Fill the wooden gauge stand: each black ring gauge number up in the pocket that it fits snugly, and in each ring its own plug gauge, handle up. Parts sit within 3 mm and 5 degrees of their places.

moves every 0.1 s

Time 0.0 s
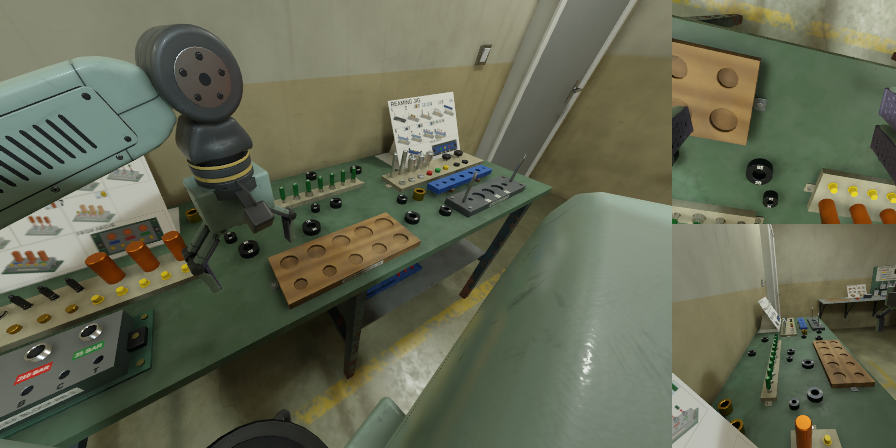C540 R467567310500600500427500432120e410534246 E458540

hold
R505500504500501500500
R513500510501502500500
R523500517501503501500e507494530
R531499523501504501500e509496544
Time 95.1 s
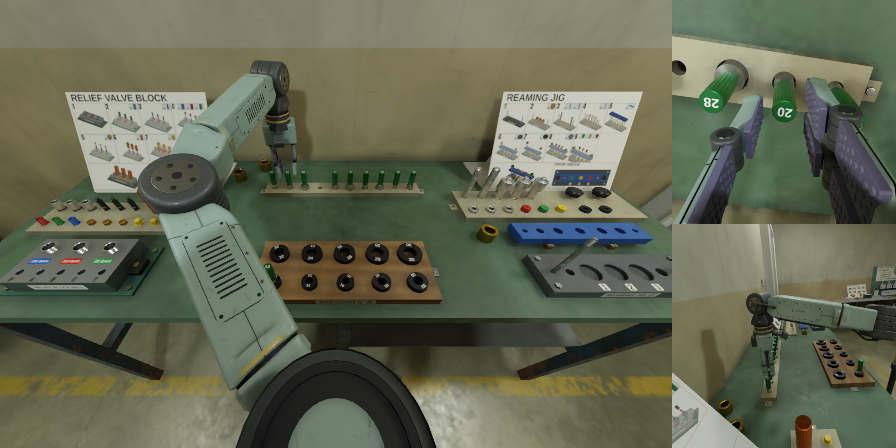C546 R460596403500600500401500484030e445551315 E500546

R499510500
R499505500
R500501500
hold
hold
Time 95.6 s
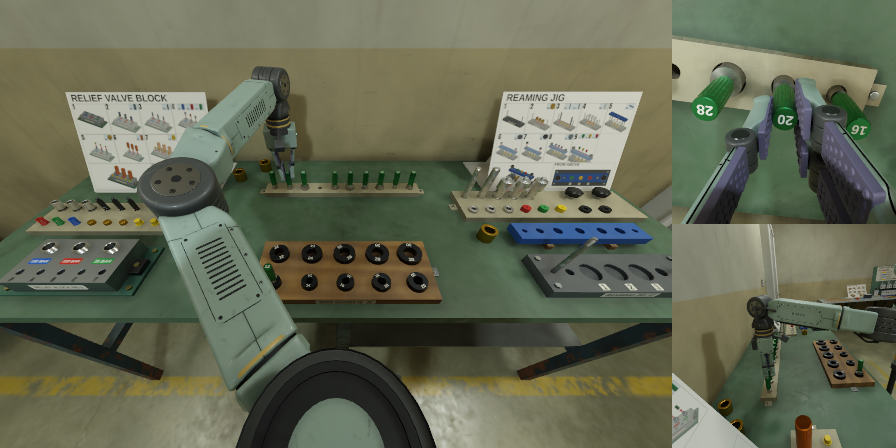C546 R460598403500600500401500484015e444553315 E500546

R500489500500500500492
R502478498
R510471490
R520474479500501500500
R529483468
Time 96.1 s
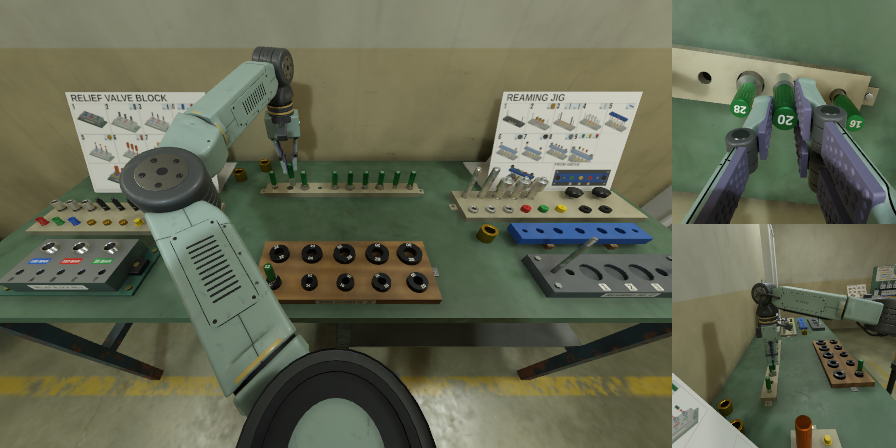C546 R465588397499600501401500485015e444548313 E500546

R536491462500502500500e483487477
R539496459e485488479
R540497457499502499500e488490482
R539497458499502499500e491492485
R540497458499502499500e494492488
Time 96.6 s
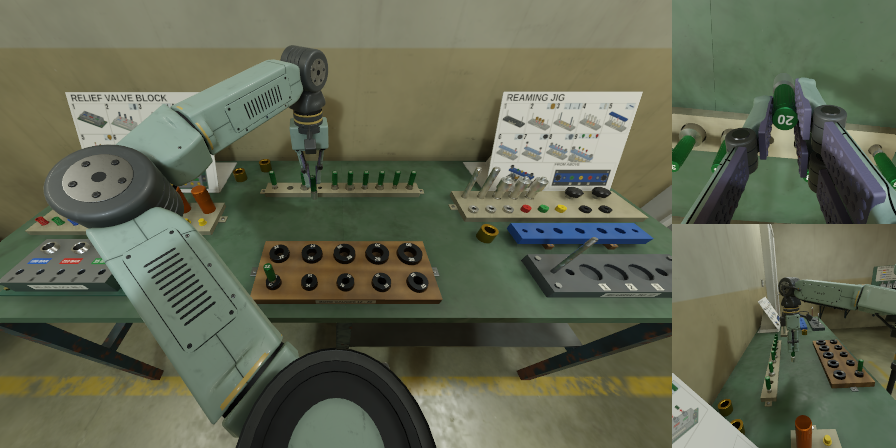C546 R485586377499600501401499488015e437542302 E500546

R540497458499502499500e497492491
R540497457499502499500e499491492
R540497458499503499500e500493495
R539497459e501505505
R540498458499502500500e503506508
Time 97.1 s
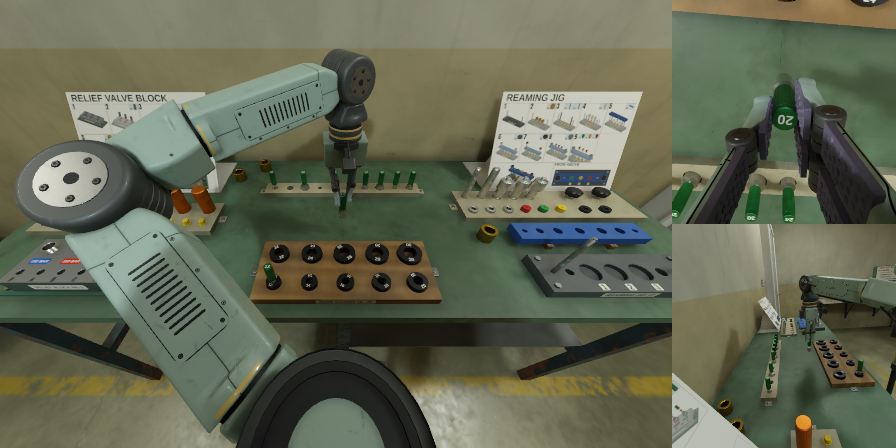C546 R505584356499600501400500492015e436539299 E500546

R541498457499502500500e506499507
R540497458499503499500e510490505
R540497458e512498512
R540497459499502499500e515504518
R540497459499502500500e519498518
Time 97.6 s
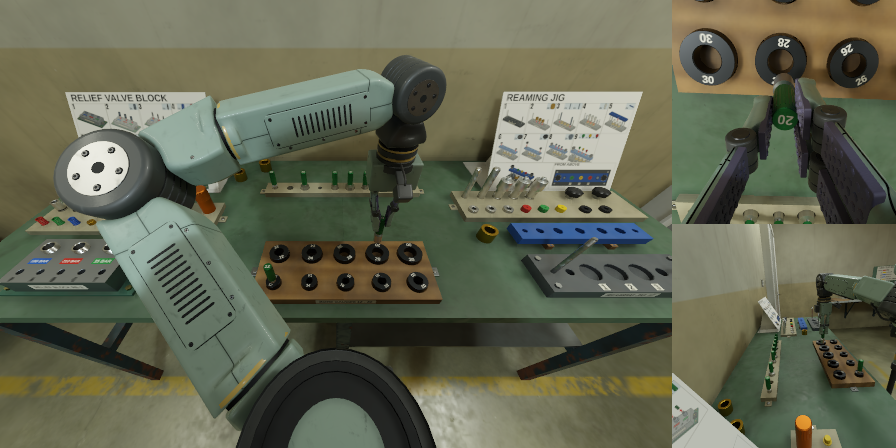C546 R526583335500600501400500496015e441538304 E500546

R540497458499502500500e523498521
R539497458499502500500e526500523
R535501463499502499500e526499520
R530506469e524502519
R519511480e517513519
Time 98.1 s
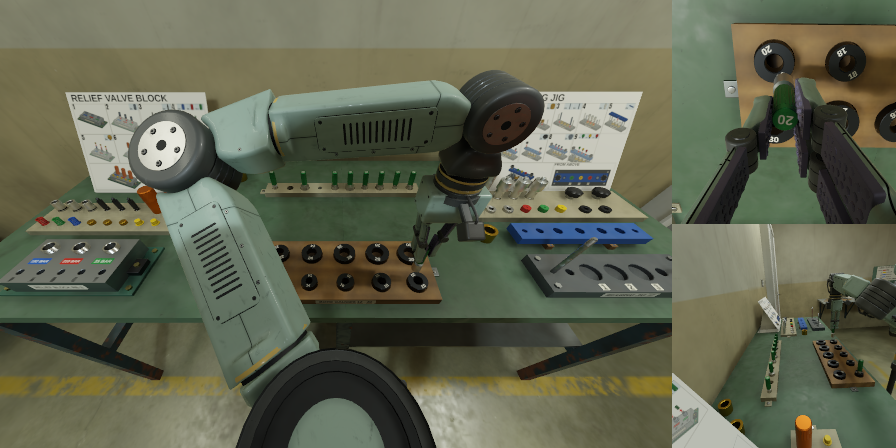C546 R543584316499600501400499498015e453537315 E500546

R509515491e509517515
R503511498e502510507
R501504499500501500500
hold
hold
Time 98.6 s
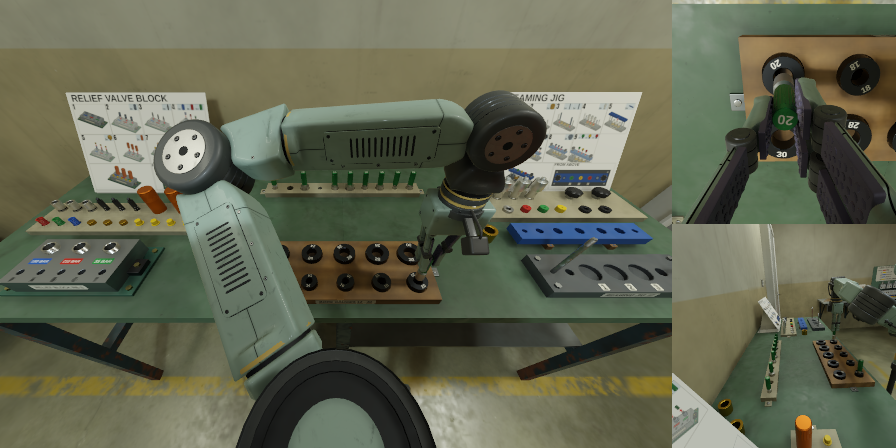C546 R544588315500600500400500499015e456541318 E500546

R500503500
R500506500
R500509500
R500509500
R500510500
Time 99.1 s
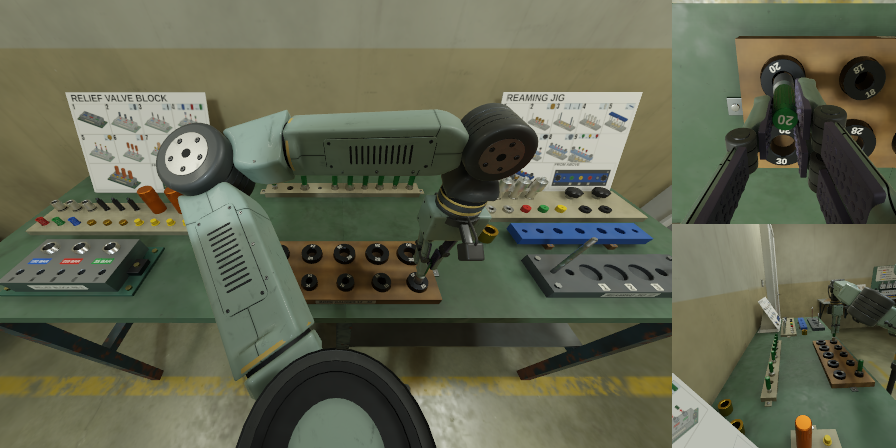C546 R544591315500600500400500499015e455542319 E500546

R500511500
R500512500
R500511500
hold
R500502500
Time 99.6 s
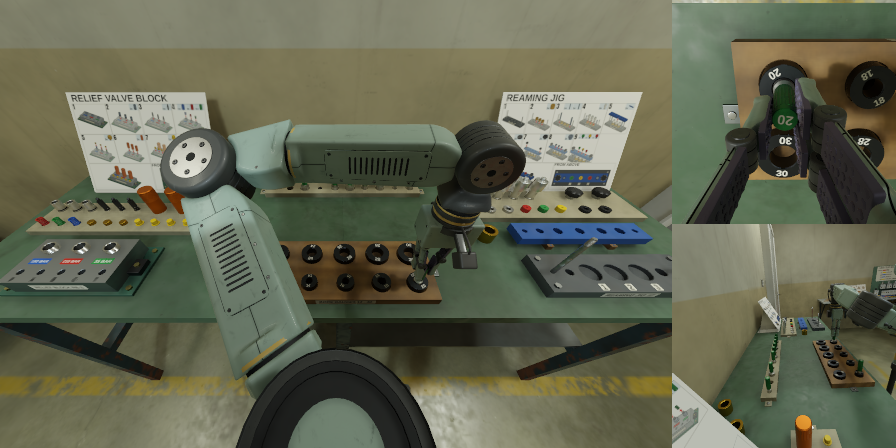C546 R544596315500600500400500499015e455544320 E500546

hold
hold
R500501500500500500515
hold
hold
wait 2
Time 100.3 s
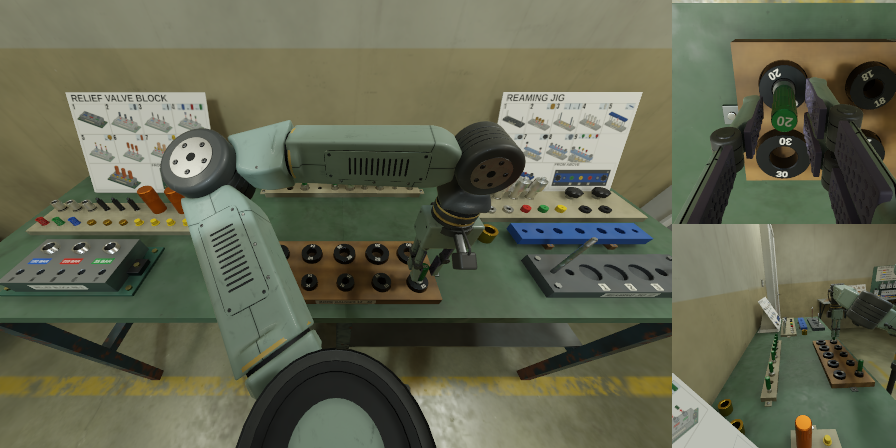C546 R544596315500600500400500499030e455545320 E500546

hold
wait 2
R500489500
R500478502
R502471511
R505473524
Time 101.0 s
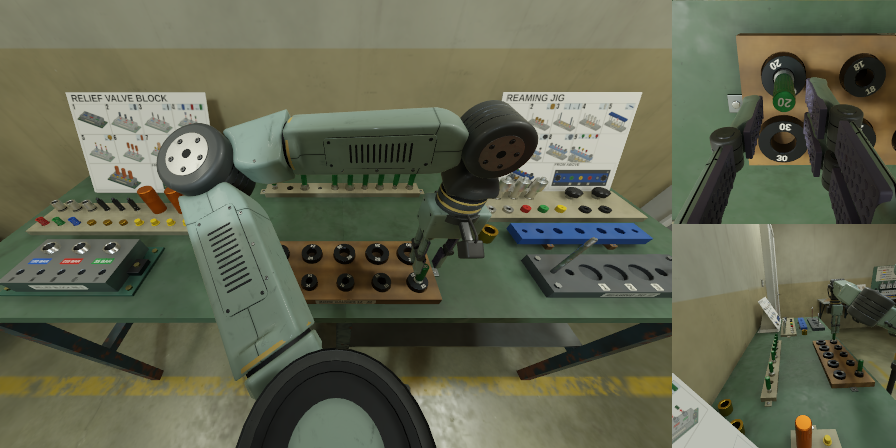C546 R545589317500600501400500499030e456542319 E500546

R508484540
R510496551
R510504557
R511505557
R510505557
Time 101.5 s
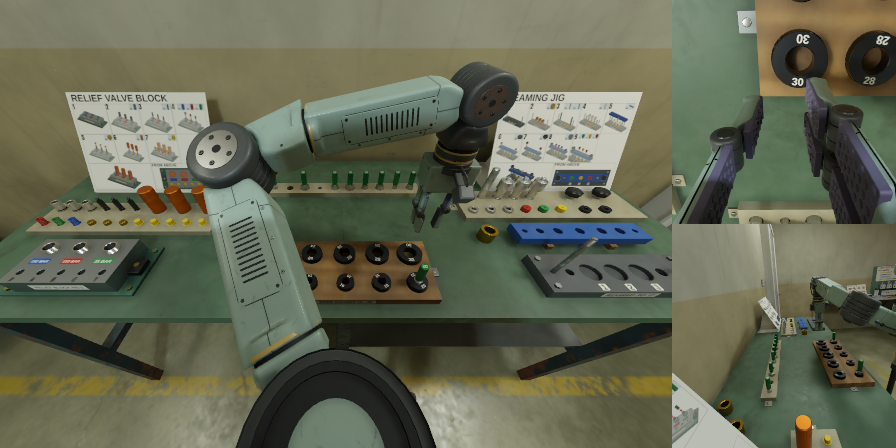C546 R549585341500600499400500499030e463544324 E500546

R511504558e522504511
R511504558e523503510
R511504558
R510505558
R510505558
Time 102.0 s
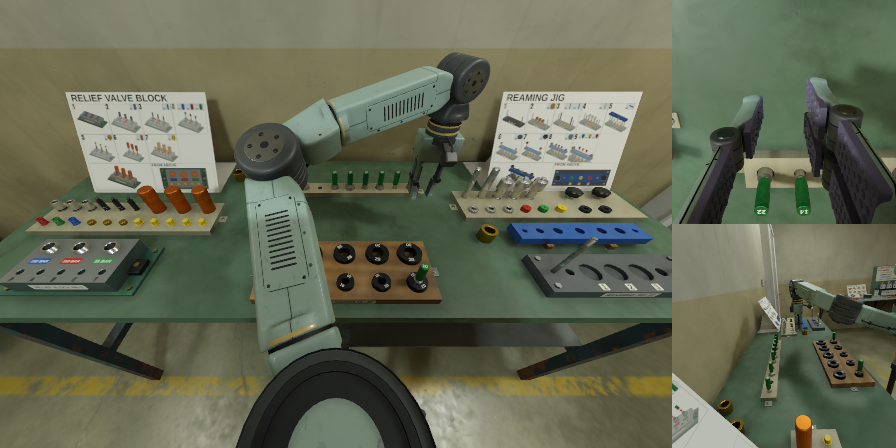C546 R554587370500600499400500499030e476547330 E500546

R511505558
R511505557
R510505552
R509504546
R507503535
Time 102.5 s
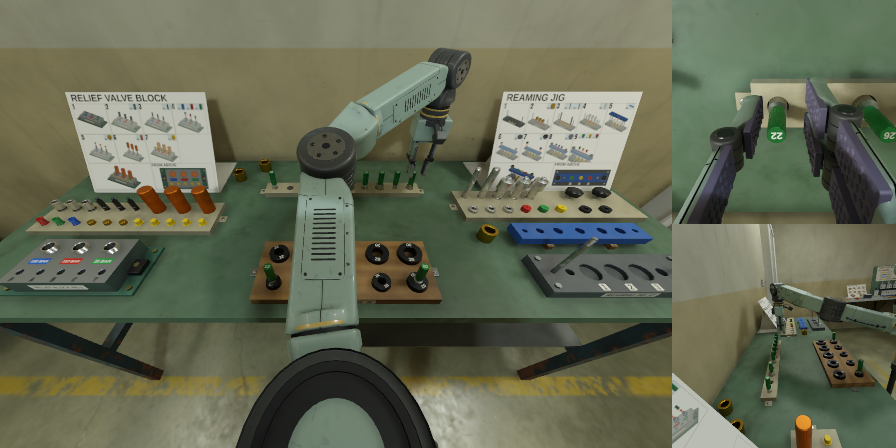C546 R558589397500600499400500499030e498550335 E500546

R505502525
R502502514
hold
hold
hold
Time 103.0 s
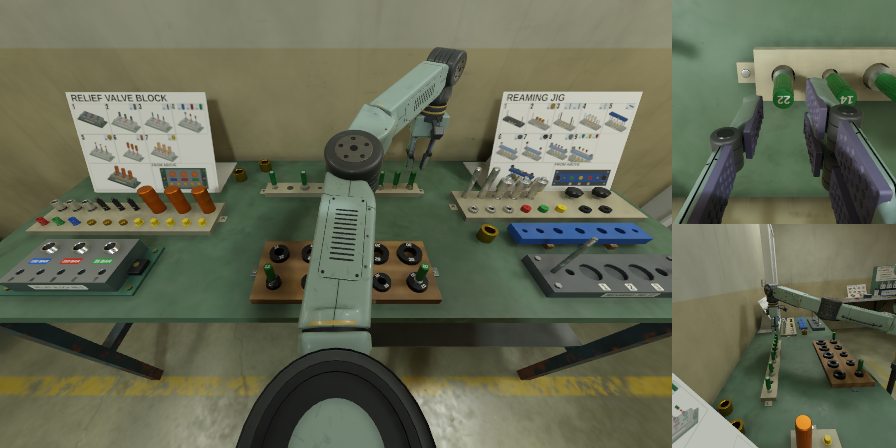C546 R560590404500600500400500499030e506551335 E500546

R501509500
R501517500
R500521500
R500517500500500500478
R500510500
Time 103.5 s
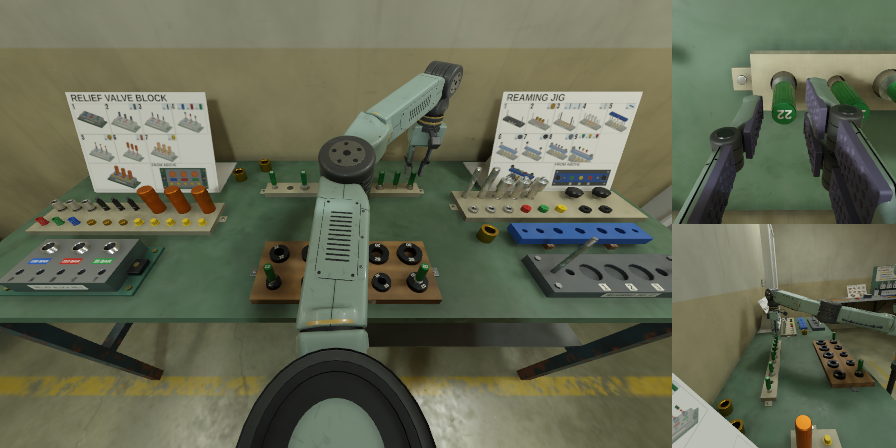C546 R560597404499600500400499499030e504554336 E500546

R500505500
hold
R500500500
hold
hold
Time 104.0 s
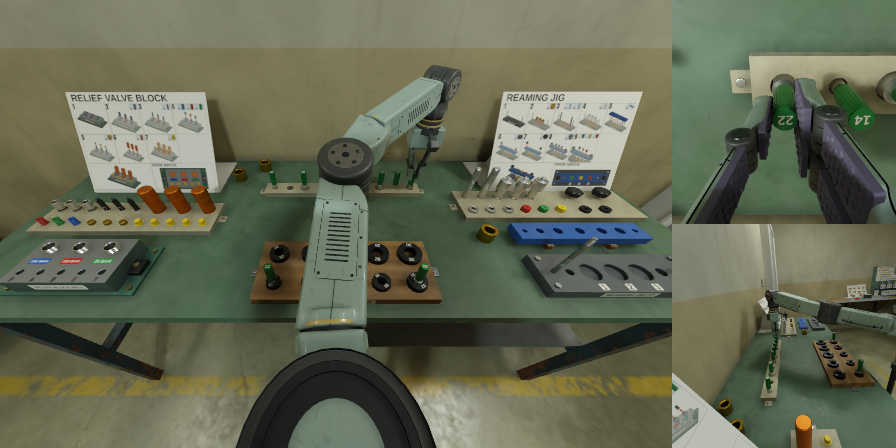C546 R560598404499600500400499499015e503555336 E500546

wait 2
R500489500
R499479498
R493471489
R484474478
R473482469
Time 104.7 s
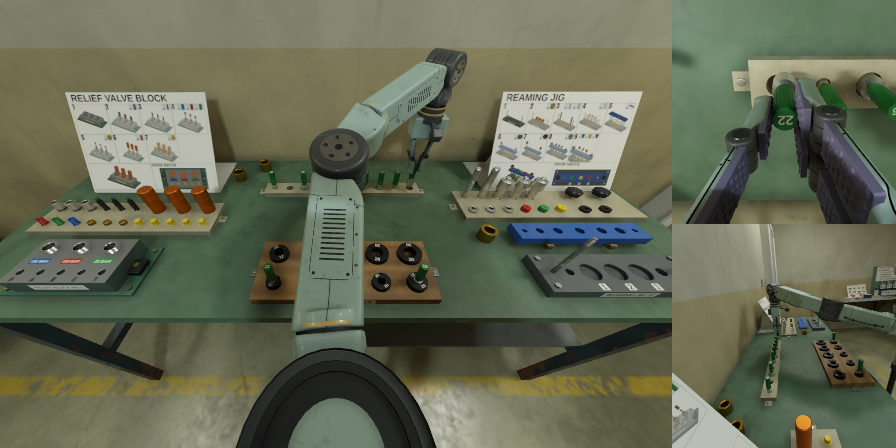C546 R557589400499600501400499499015e498550335 E500546

R464491463
R459496462
R456497463
R455497464
R455498465
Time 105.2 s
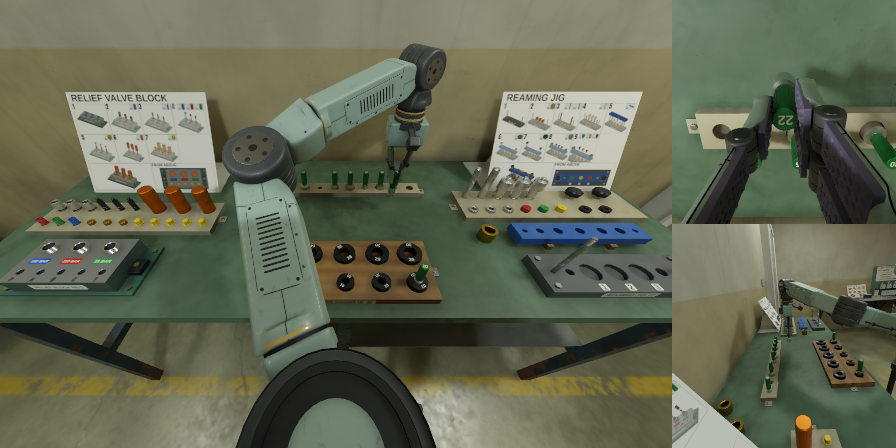C546 R537586381500600502400500499015e468547327 E500546

R454497466
R454497467
R452497468
R452498469
R452497469
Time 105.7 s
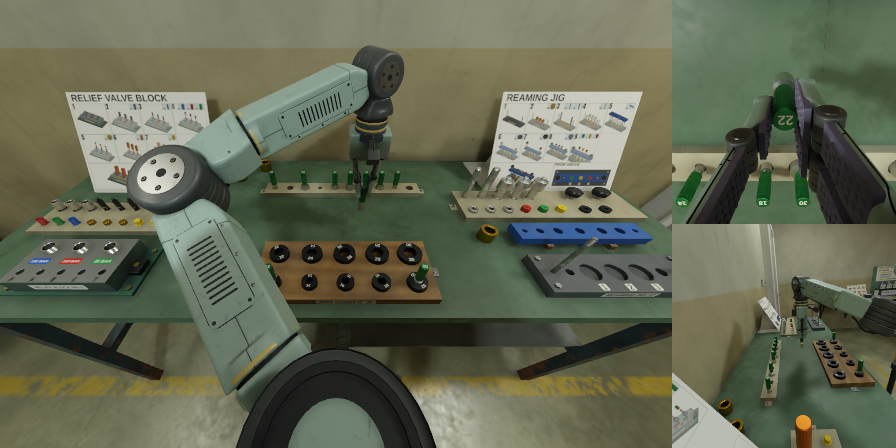C546 R514584364500600501400500499015e443548313 E500546

R452497469e461496458
R452497469e464489452
R452497470e466495452
R452497470e469505455
R452497471e473501451
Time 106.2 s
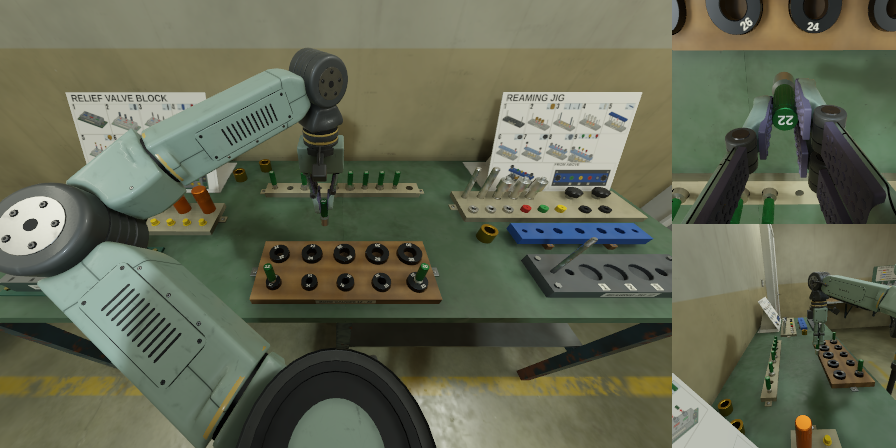C546 R489583348500600501400500499015e425547290 E500546

R451497471499499500500e477495446
R451497471e480499447
R458501475e485503455
R465506479e490498457
R478511487e495496470
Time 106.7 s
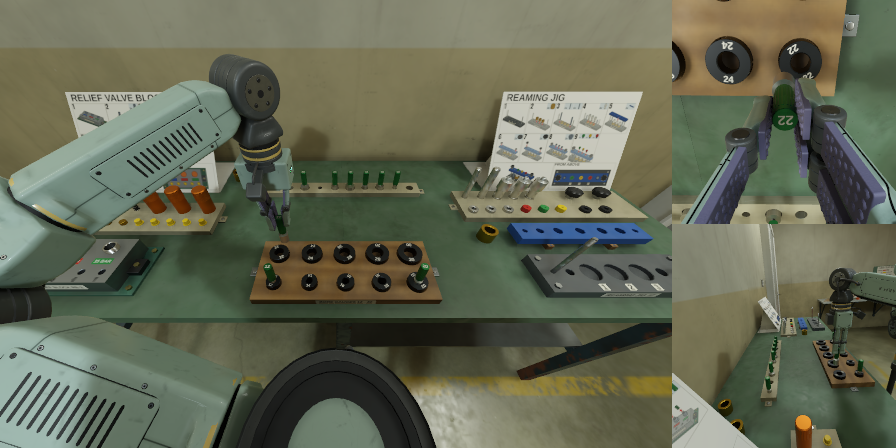C546 R467583335500600501400500498015e416547264 E500546

R489514494
R497511498
hold
R500500500
hold
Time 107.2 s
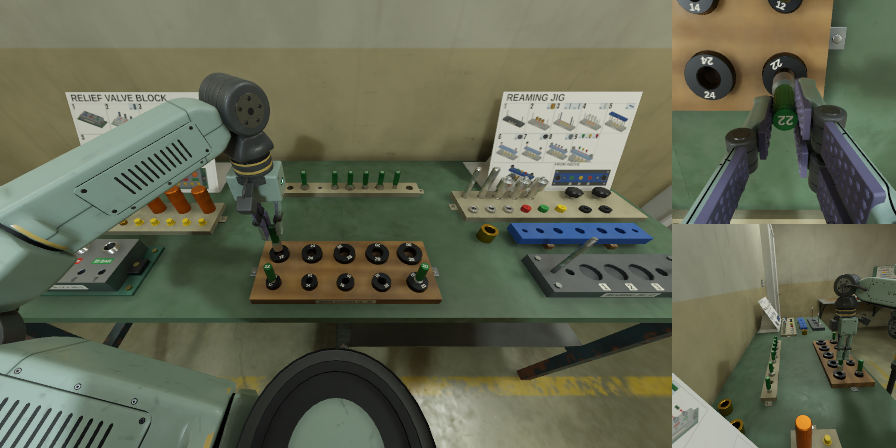C546 R465587333500600500400500498015e415547260 E500546

hold
hold
R500503500
R500507500
R499510500
R500509500
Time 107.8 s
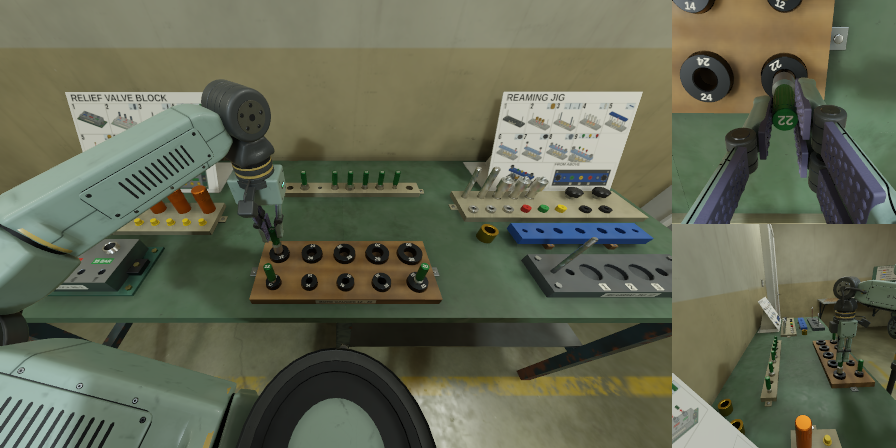C546 R464590333500600500400500498015e415549260 E500546

R500510500
R500511500
R500512500
R500510500
R500507500
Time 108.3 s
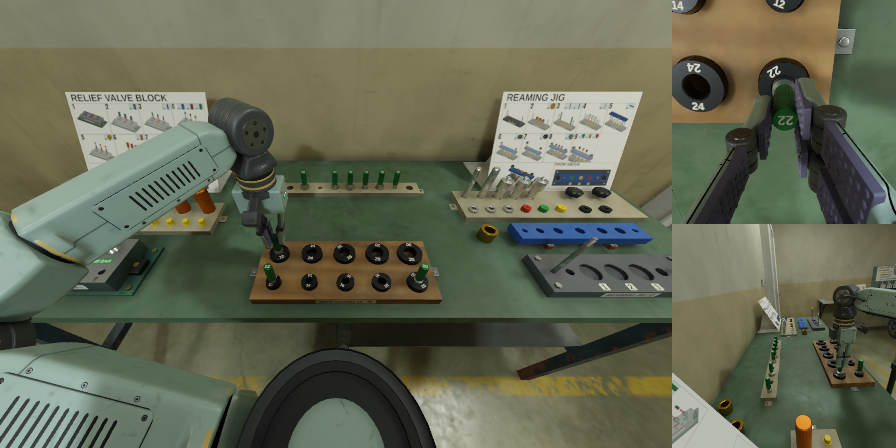C546 R464595333500600500400500498015e414552260 E500546

hold
hold
R500501500500500500514
hold
hold
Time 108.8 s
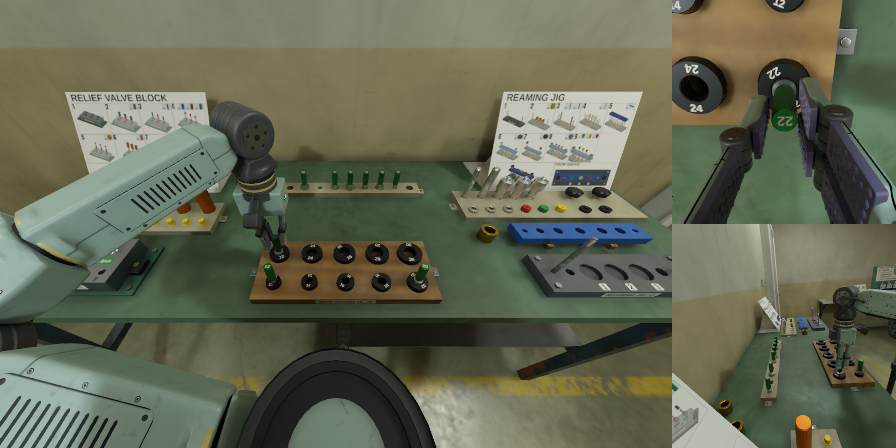C546 R464596333500600500400500499025e414552260 E500546

hold
hold
hold
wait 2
R500490500
R500480501
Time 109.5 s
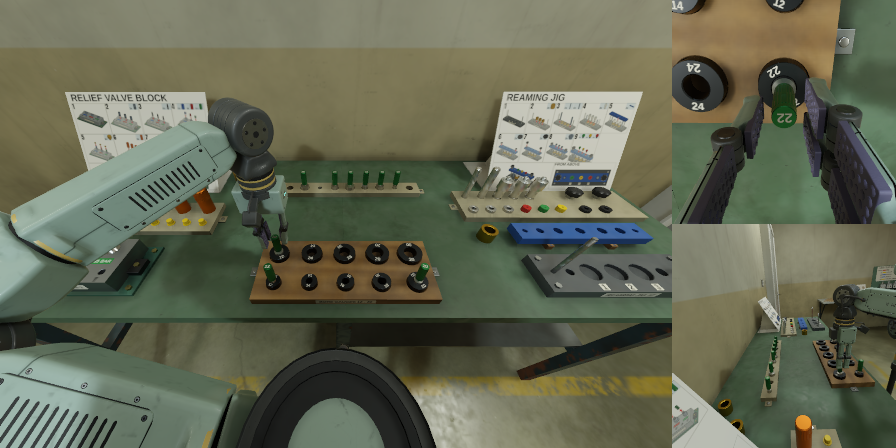C546 R464593333500600500400500498030e414552260 E500546

R498472509500499500500
R496472519500498500500e508483514
R492482534500497500500e510486524
R490496545500496500500e510494532
R488505553500495500500e511500538
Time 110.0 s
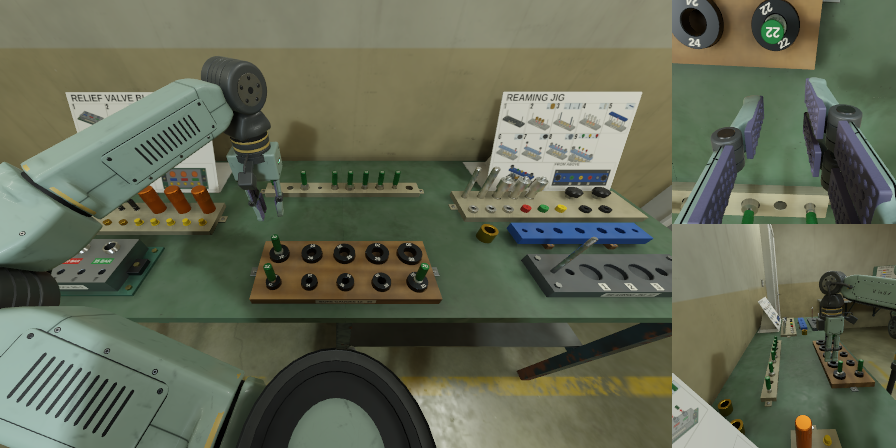C546 R461585348500600500400500494030e418545269 E500546

R487506554500495500500e512501539
R487505553501494500500
R487505553501494501500
R487506554501494501500
R488506555501494501500
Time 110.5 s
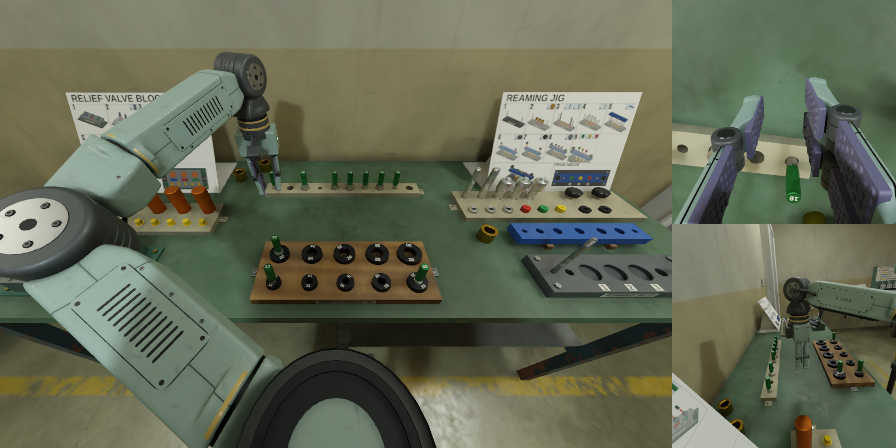C546 R454587375501600499401501484030e426547290 E500546

R488506554501494501500
R488505550501494501500
R489505546502494501500
R490505540502495501500
R492504531501496501500
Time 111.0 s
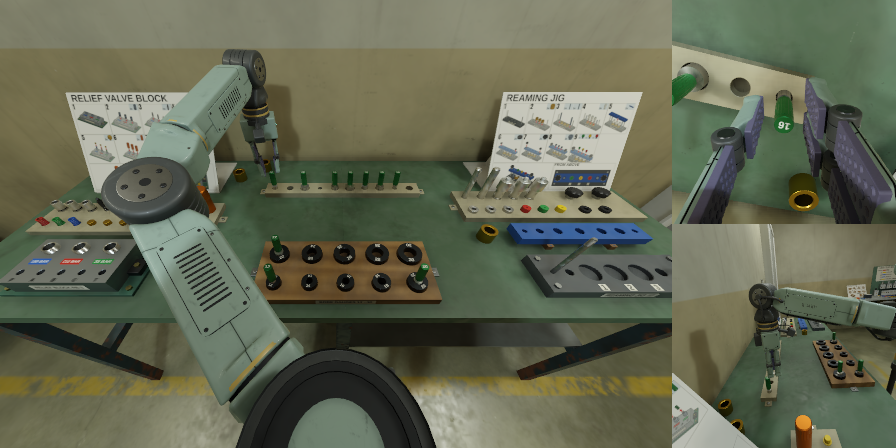C546 R448590398501600499403500474030e439550310 E500546

R495502522501496501500
R497502513
hold
hold
hold
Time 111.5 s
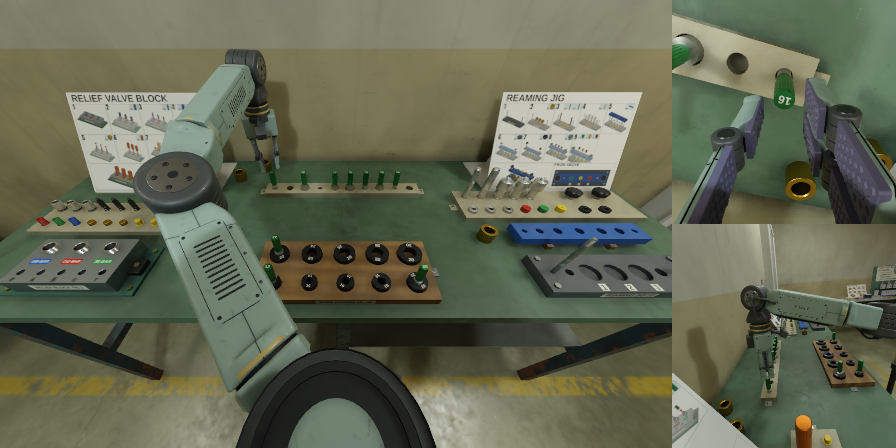C546 R447590403500600500404500471030e445550315 E500546

R500509500
R500517500
R500521500
R500517500500500499479
R500510500
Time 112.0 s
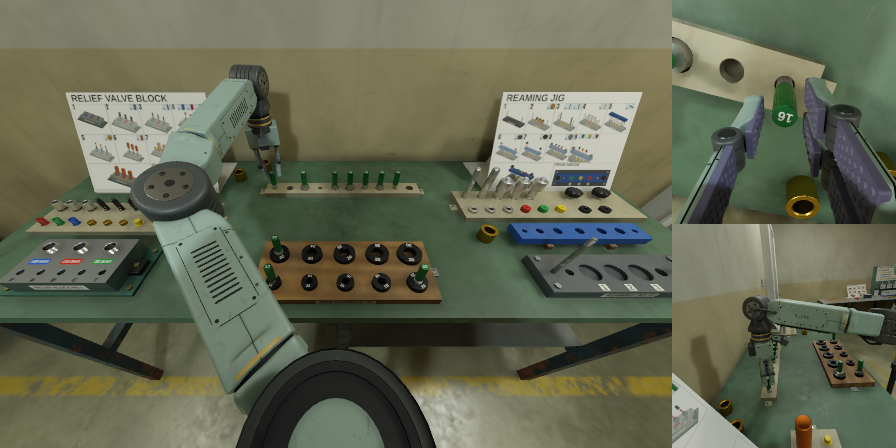C546 R447598403500600500404500472027e442554314 E500546

R500504500500500500500
R500501500
hold
hold
hold
hold
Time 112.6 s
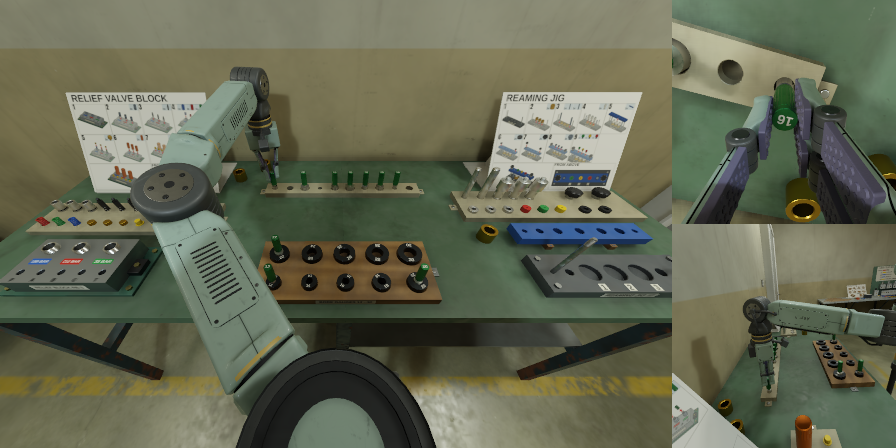C546 R447598403500600500404500472015e442554314 E500546

R500490500
R501479498
R507472489500501500500
R514473478500502500500
R521482466500503500500
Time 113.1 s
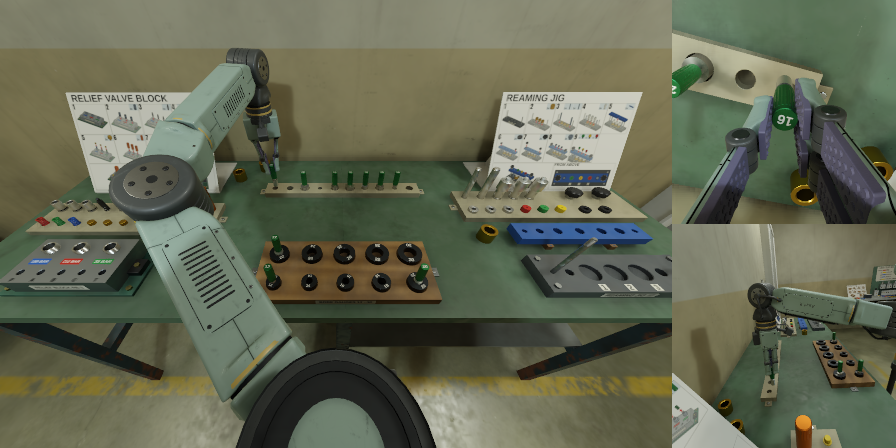C546 R451588397500600501404500473015e441549311 E500546

R526490457500503500500
R529496453499504499500
R530497453498504499500
R531497453498504499500
R529496454499504499500
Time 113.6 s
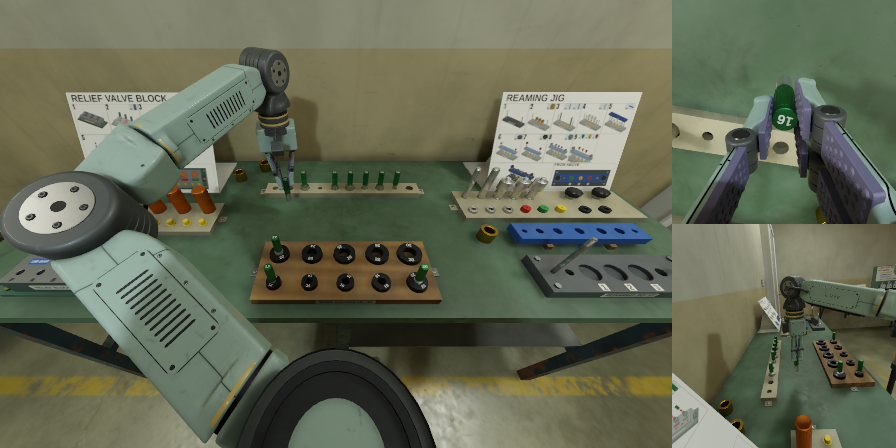C546 R466586374499600501402499480015e429546295 E500546

R529496453499505499500e488492474
R530497453499505499500
R531497452499505499500
R531496452499505499500
R530496452499505500500
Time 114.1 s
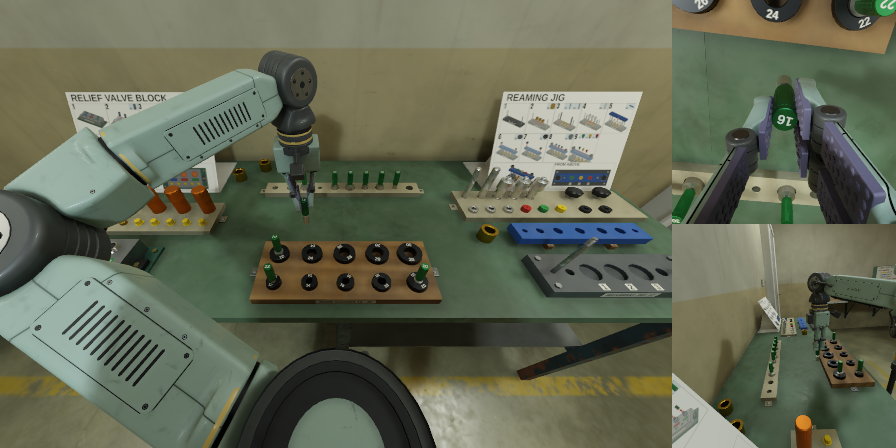C546 R481584350500600501401500488015e424542283 E500546

R529497453499504500500
R530497452499504499500
R531497453499504499500e499492488
R530496454498504499500e501490490
R529497454498504500500e502490493
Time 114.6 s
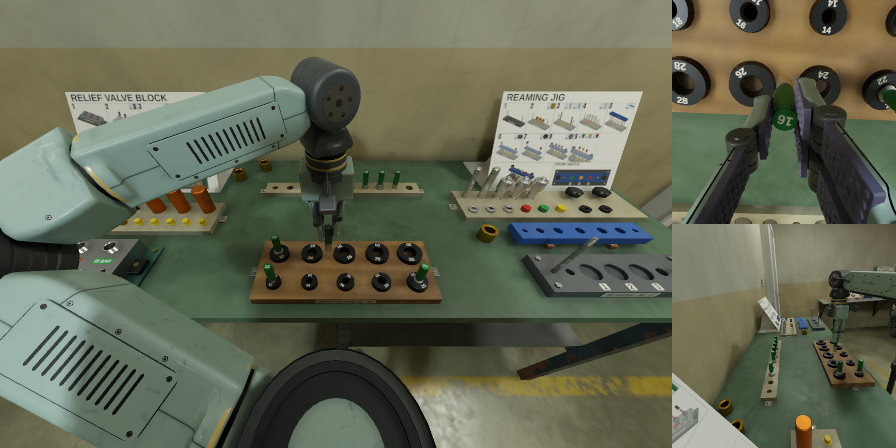C546 R497582326500600501400500495015e423538276 E500546

R526501458499503499500e502493496
R521506466499503499500e501496498
R514511479499502499500e500502502
R507514490e498511508
R503511497e497512508
